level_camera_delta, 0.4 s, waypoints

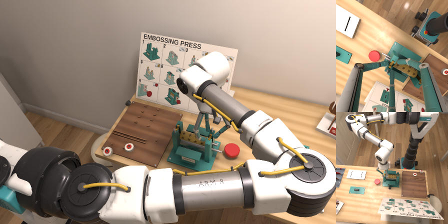R 72 797 587, 0 100 0, -92 0 39, 31, tips 0 -19 200, 22 12 201, -18 11 199. Base. Camera 936, -7 75 66, 100 9 0

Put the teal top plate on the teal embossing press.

R540472503500525500510t500493500i501502499m495503500 B500500500
